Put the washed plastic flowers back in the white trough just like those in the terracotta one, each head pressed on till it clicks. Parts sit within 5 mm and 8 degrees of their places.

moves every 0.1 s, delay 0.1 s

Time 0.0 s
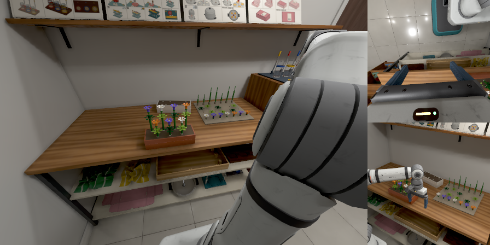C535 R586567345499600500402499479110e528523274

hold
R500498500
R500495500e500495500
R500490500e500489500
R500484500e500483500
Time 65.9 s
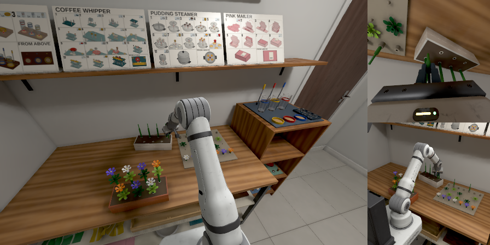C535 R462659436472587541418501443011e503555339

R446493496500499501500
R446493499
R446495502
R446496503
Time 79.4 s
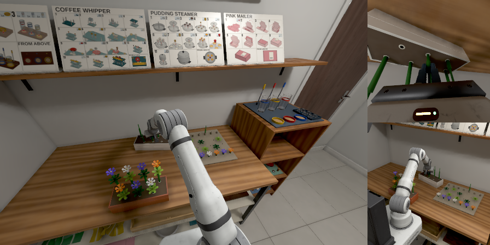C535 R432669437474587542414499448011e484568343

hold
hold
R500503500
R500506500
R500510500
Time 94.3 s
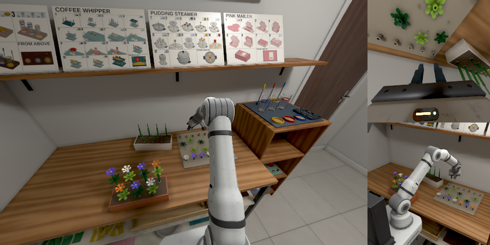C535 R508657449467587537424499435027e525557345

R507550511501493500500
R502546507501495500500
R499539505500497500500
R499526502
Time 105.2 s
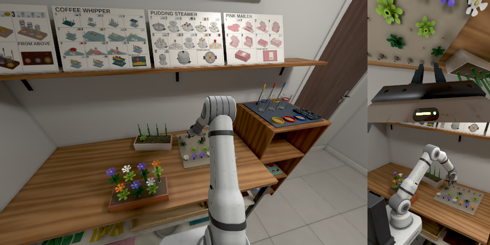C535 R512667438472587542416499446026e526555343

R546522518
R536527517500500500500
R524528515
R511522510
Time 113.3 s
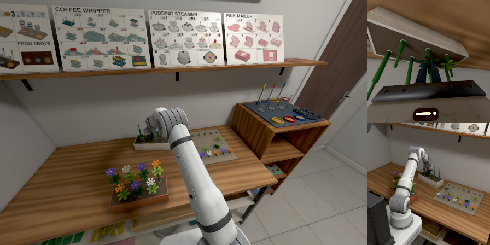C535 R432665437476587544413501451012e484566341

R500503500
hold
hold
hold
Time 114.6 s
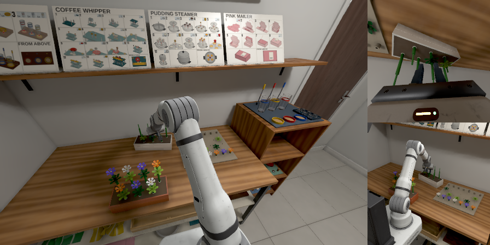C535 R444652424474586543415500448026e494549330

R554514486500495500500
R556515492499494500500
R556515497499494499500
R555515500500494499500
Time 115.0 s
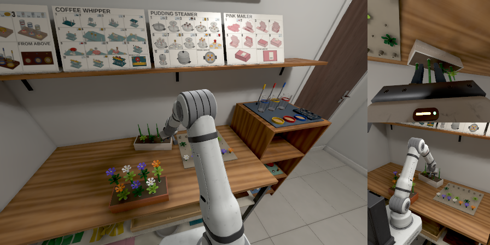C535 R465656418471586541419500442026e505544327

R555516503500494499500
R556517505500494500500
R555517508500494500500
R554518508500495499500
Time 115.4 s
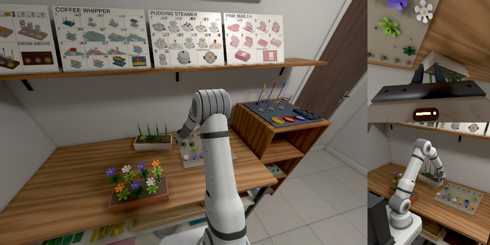C535 R486662418468587538423500436026e516545332

R552521510500496499500
R548525511500496500500
R537531511500497500500
R523533510
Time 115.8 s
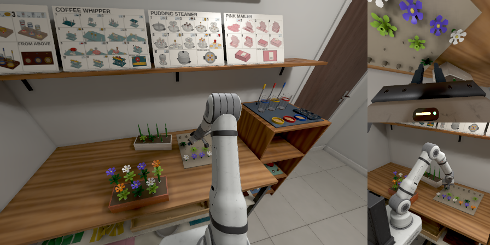C535 R510671423465587536428500430026e527551339

R509526507
R502516504
R499507501
R499503500
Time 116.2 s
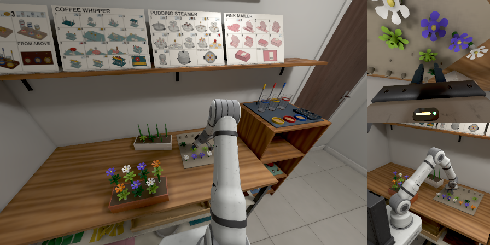C535 R516682426465587535429500429026e531559346

hold
R500500500
hold
R500500500
hold
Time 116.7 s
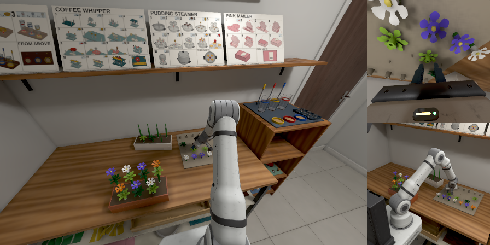C535 R516683426465587536429500429026e531560347

R499503502499499500500
R498506503
R498510503
R498512502
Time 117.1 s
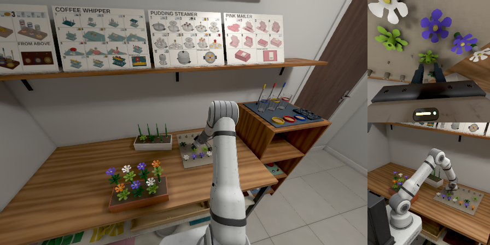C535 R515685426465587534430499429026e531561348

R499510501
R500507500
hold
hold
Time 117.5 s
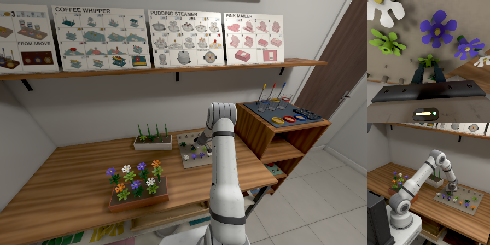C535 R515689427465587534430500429026e531564350

hold
R499500500500499500474
hold
R500500500
hold
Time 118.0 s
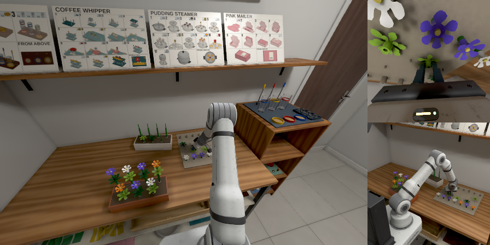C535 R515689427464587534430499428016e531564350

hold
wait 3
R500493500
R499485500
R492473501
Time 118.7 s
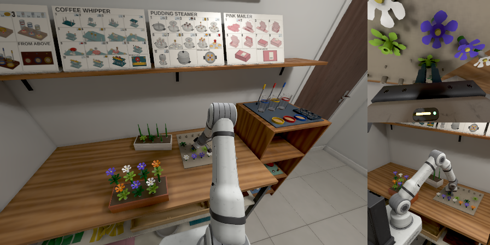C535 R515688427464587534430499428013e531563350

R483466502
R472462504500501499500
R465464505
R459467506500501500500
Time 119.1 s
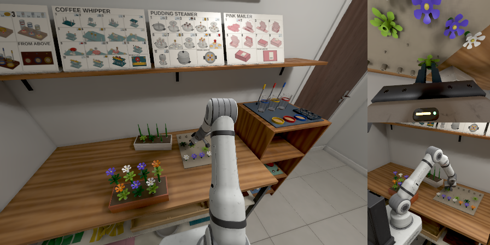C535 R508675428465587534430500429013e527556344

R457470506
R456471507500501500500
R455472507
R454475507501501500500
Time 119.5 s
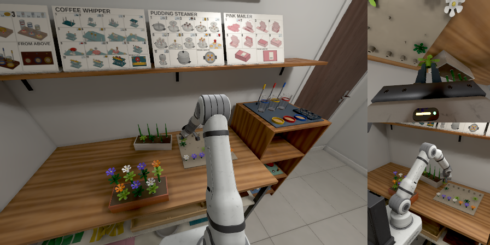C535 R491662431466587535429500430013e517551339

R453476507
R452477507500502500500
R452479507
R453483507
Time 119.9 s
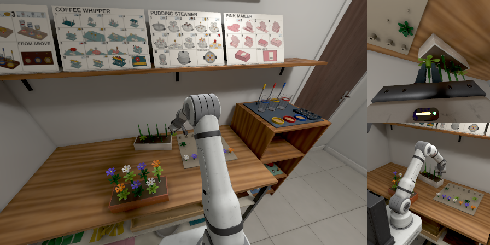C535 R471652434467587536428501431013e508550336

R455488507501501501500
R463499505
R473508504
R485512502
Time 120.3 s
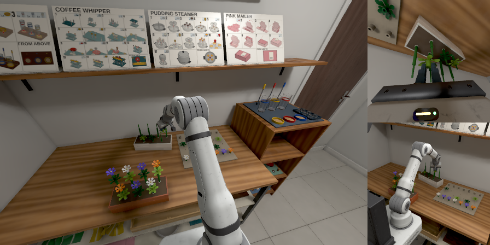C535 R453647436467587537427501432013e500553337

R495509501
R499506499
hold
R500502500
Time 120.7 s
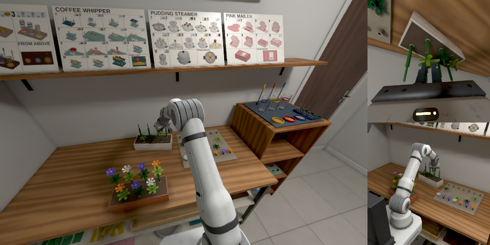C535 R449651437467587537427501432013e498556339

hold
hold
hold
R500501500
R500503501499500500500
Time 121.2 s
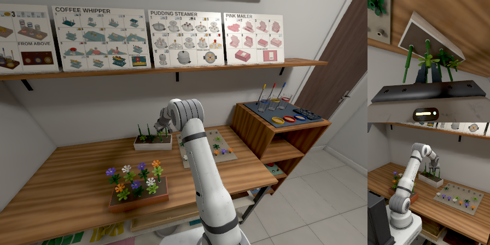C535 R449652437467587537427501432013e498556339

R500504501
R500505501499499501500
R500505500
R500505500
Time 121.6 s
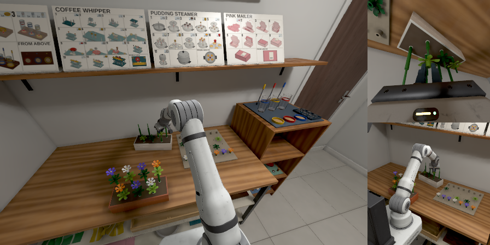C535 R449654438466587535427499431013e497557340

R500504500
hold
hold
hold
R500503500
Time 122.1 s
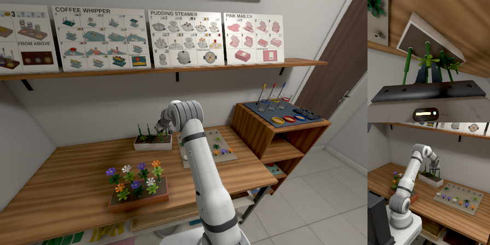C535 R449655438466587535427499431013e497558341

R500507500
R500513500
R500516499
R500517499
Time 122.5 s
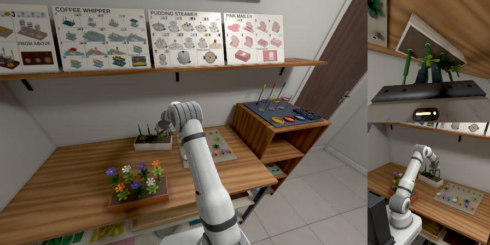C535 R449659438466587535427499431013e497559342

R500516500
R500512500
R501508500500500500514
hold
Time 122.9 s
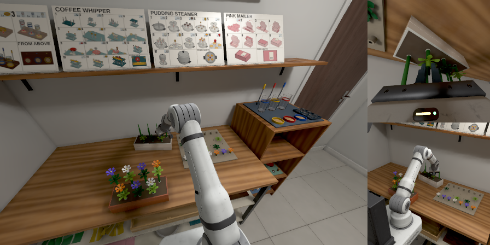C535 R449665437466587535427499431013e496562344

hold
hold
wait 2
R503494496
R507487492500500500523
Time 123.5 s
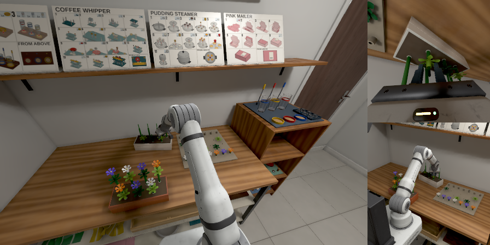C535 R449666438466587535427499431027e496563344

R515475485
R523469478
R532469473
R539477471
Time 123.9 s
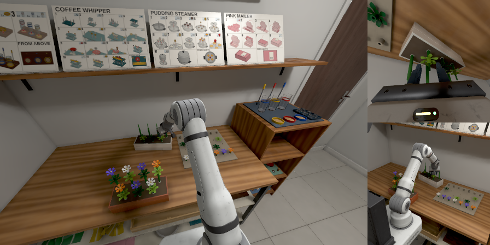C535 R455657432466587535427499431043e500554338

R544490472500501499500
R548501474
R551508478
R554510482
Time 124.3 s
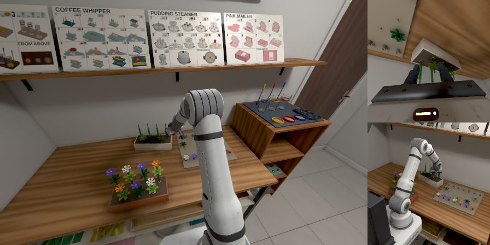C535 R470651422467587536427500432050e510543328

R555510486
R555510488499501500500
R555511491
R555511493
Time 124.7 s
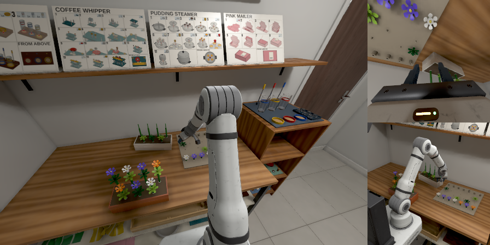C535 R495656414466587536426500432050e520540325

R555511494
R555511495
R556511497
R556511498500501499500
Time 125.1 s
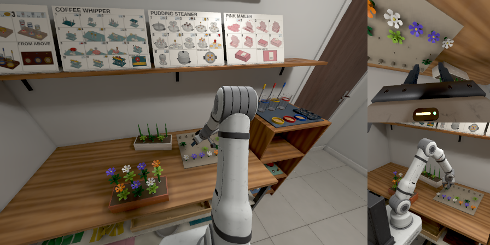C535 R518660411466587536426499433050e531541327

R555512499
R555513499
R554518500500501500500
R550522502
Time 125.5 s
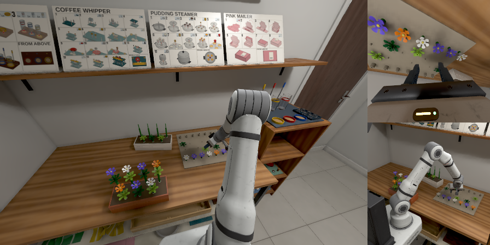C535 R541665411467587536426500433050e542545329

R538527503
R525529504
R511524504
R503515503
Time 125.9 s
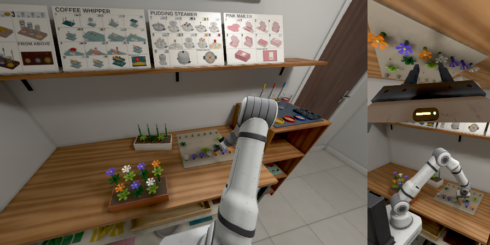C535 R558676412467587536425499434050e553553335

R499507501
R500503500
R500501501
hold
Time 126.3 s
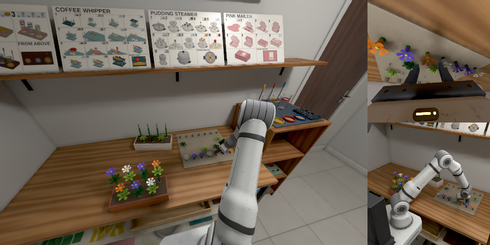C535 R559680412467587537425500434050e554556338

hold
R500500499
hold
R500500500
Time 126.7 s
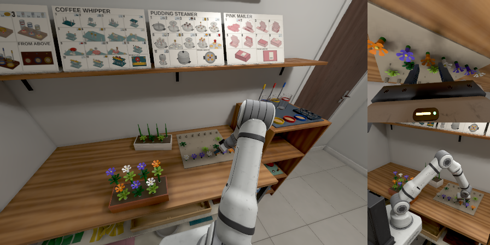C535 R559680412467587537425500434050e554556338

R499503502501500500500
R497507504
R497512504
R498514503
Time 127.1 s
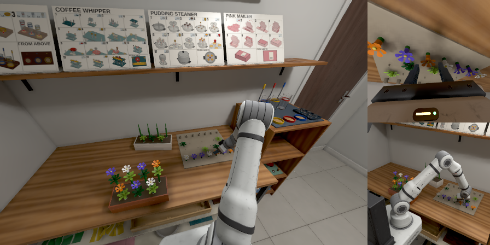C535 R558682414467587537425500434050e554557339

R499513501
R500508501
R500503500
hold
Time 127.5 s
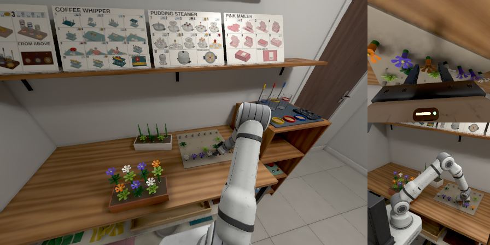C535 R558687414467587537425500434050e555561342

hold
R500500500500500500460
R500500500500500500460
R500500500500500500460
R500500500500500500460
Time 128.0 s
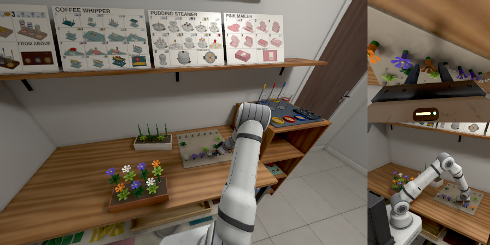C535 R558687414467587537425500434043e555561342

R500500500500500500460
hold
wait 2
R500493500
R499484500
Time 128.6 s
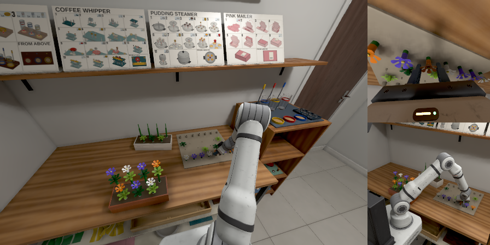C535 R558687414467587537425500434038e555561342

R492473501
R482466502
R468467504500501500500
R457471506
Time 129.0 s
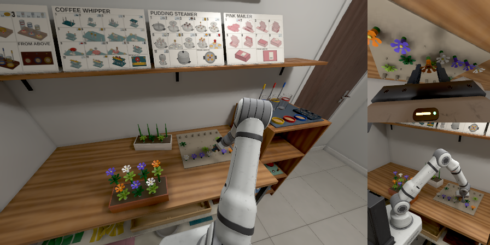C535 R553675415468587538425501434038e551554337

R451476508500501500500
R449480508500501500500
R447483508500502501500
R446484508500502501500
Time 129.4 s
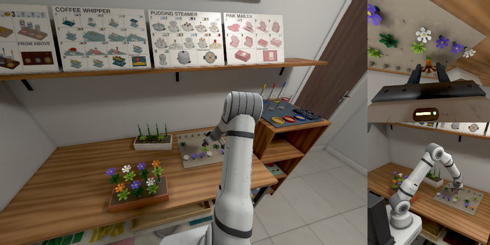C535 R532666418469587538423501436038e539547333

R446486508500502500500
R447486509501502500500
R447487509501502500500
R446487508500502500500
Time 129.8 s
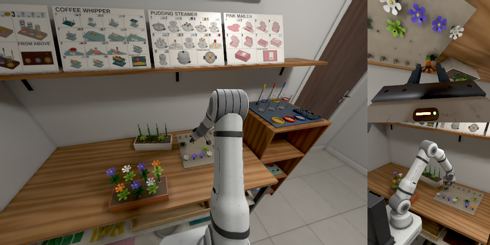C535 R510660422470587539421501438038e527545332

R446487508500502500500
R446487508500503501500
R447487508500503501500
R447487509500502500500
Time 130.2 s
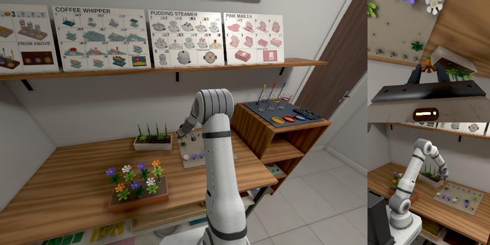C535 R487655425471587540419501441038e516544331

R446487508501502500500
R446487508501503500500
R446487508
R447487508500502501500
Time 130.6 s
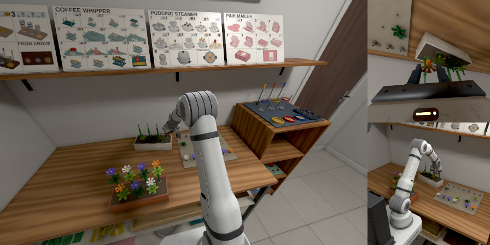C535 R465650429474587542417502444038e505546331

R447488508500503501500
R446488508
R445489508500502500500
R446491509500502500500
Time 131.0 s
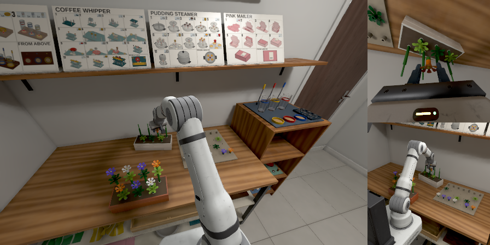C535 R442645432474587542416501446038e495551332

R446495508
R447500508500501500500
R455508506
R467514505501501501500
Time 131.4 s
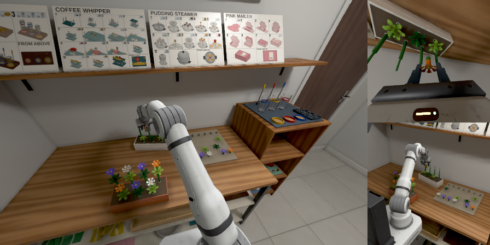C535 R420644436476587543414502448038e483561336

R482514503
R493510501
R499506500
R501504500
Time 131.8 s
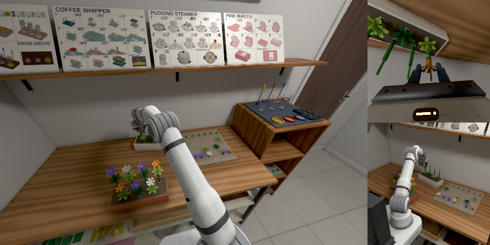C535 R413649437476587544414501449038e477568338

hold
R501501500
hold
hold
hold
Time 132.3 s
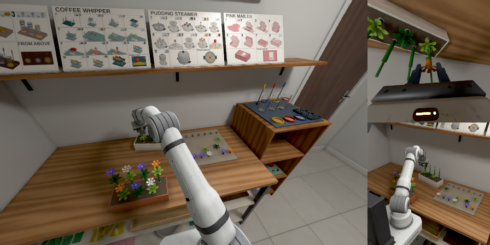C535 R414650437476587543414501449038e477568338

R500501500
R500503500
R500504500
R501505500
R501505500499500500500
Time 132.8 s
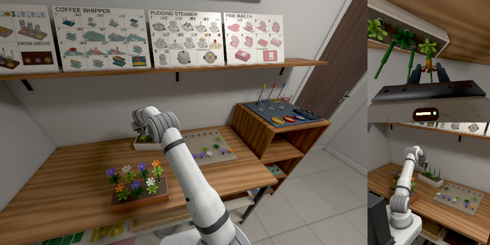C535 R414651437476587543414501449038e477569339

R501504500
R500503500500500500500
hold
hold
